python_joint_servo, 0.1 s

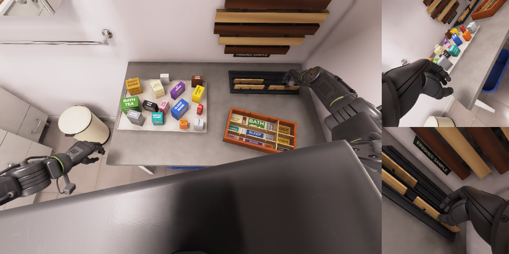R joints 30 50 -35 38 83 -25 -24, 533 -577 68, 7 -1 -100, 97 -23 7, 12, tips 13 27 105, 20 52 106, 5 52 106, -9 34 56, -18 33 50. L joints 4 88 -58 125 2 -12 57, 323 283 141, 8 -6 -99, -78 61 -10, 12, tips 13 -26 105, 20 -52 105, 6 -51 105, -9 -34 56, -18 -33 50. Torso joints 881. Base. Head -12 66. Camera 111 -12 728, 40 -8 -91, -20 -98 0
right.servo_j([0.525, 0.868, -0.611, 0.664, 1.457, -0.442, -0.421])
right.gripper.move(0.012)
right.move_thumb(0.013, 0.027, 0.105)
right.move_index(0.020, 0.052, 0.106)
right.move_middle(0.005, 0.052, 0.106)
right.move_ring(-0.009, 0.034, 0.056)
right.move_little(-0.018, 0.033, 0.050)
left.servo_j([0.070, 1.533, -1.007, 2.186, 0.033, -0.216, 0.996])
left.gripper.move(0.012)
left.move_thumb(0.013, -0.026, 0.105)
left.move_index(0.020, -0.052, 0.105)
left.move_middle(0.006, -0.051, 0.105)
left.move_ring(-0.009, -0.034, 0.056)
left.move_little(-0.018, -0.033, 0.050)
torso.move(0.881)
base.move(0.000, 0.000, 0.000)
head.move(-0.202, 1.151)

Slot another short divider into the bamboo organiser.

right.servo_j([0.523, 0.870, -0.613, 0.670, 1.453, -0.441, -0.413])
right.move_index(0.020, 0.052, 0.105)
right.move_middle(0.005, 0.052, 0.105)
right.move_little(-0.017, 0.033, 0.050)
left.move_thumb(0.013, -0.026, 0.104)
left.move_middle(0.006, -0.051, 0.104)
head.move(-0.202, 1.150)
